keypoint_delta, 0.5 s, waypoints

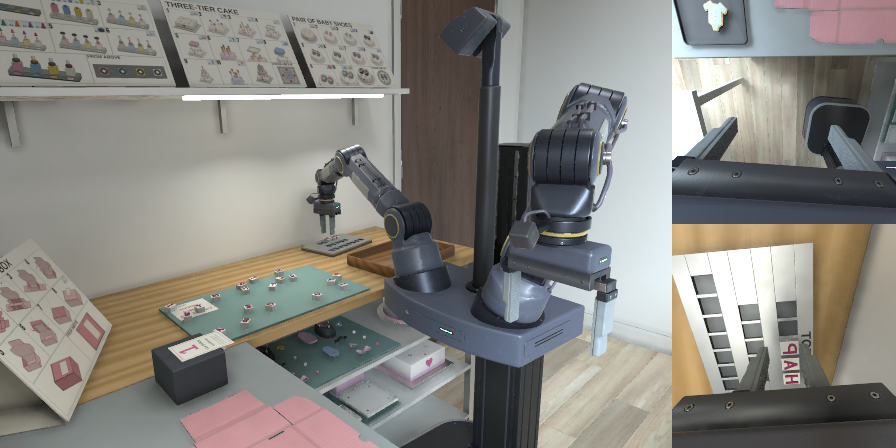R -51 475 1855, 0 100 0, -76 0 65, 36. L 274 287 564, 0 100 0, -56 0 83, 110. Base. Camera 1339, -1 23 97, 100 4 0

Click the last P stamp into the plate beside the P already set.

R516482310504501507493501491 L500501499500499500500499500 B500500500
